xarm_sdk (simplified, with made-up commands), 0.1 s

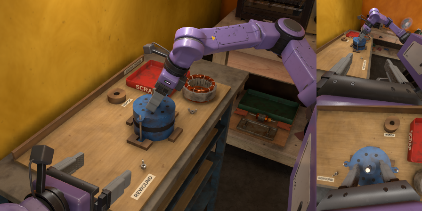R 534 -228 118, 43 5 -90, 13 -99 0, 58. L 490 159 221, -11 -95 -28, -99 11 3, 94. Camera 243 531 682, 28 -76 -58, -93 -36 2
right.set_servo_cartesian([533.8, -227.7, 117.5, -179.9, -25.5, 7.2])
right.set_gripper_position(521)
left.set_servo_cartesian([489.7, 158.6, 221.1, 174.6, -73.9, -91.1])
left.set_gripper_position(850)

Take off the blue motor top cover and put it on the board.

right.set_servo_cartesian([533.7, -227.7, 117.5, -180.4, -25.8, 7.4])
right.set_gripper_position(159)
